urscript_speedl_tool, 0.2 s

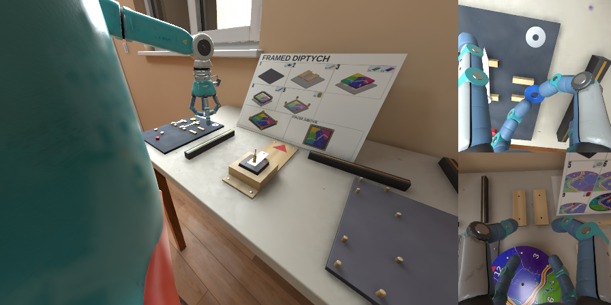R 537 12 -30, 49 72 49, 15 48 -86, 57, tips 0 -35 123, 36 0 123, 0 36 123, -36 0 123. L -89 199 565, 0 100 0, 97 0 24, 17, tips 0 16 111, 84 0 118, 0 -14 111, -81 0 119. Base. Head 57 33. Camera 1116, 0 54 84, 100 0 0

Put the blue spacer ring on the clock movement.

speedl(in_tool([0.000, 0.000, 0.000, 0.00, 0.00, 0.00]), a=5) # right
rq_move(138) # right
set_thumb([0.000, 0.000, 0.000]) # right
set_index([0.000, 0.000, 0.000]) # right
set_middle([0.000, 0.000, 0.000]) # right
set_ring([0.000, 0.000, 0.000]) # right
speedl(in_tool([-0.194, 0.058, -0.116, 0.00, 0.00, 0.00]), a=5) # left
rq_move(251) # left
set_thumb([0.000, -0.006, -0.002]) # left
set_index([-0.005, 0.000, 0.004]) # left
set_middle([0.000, 0.000, 0.000]) # left
set_ring([0.000, 0.000, 0.000]) # left
set_base([0.000, 0.000, 0.00])
set_head([0.00, 0.00])
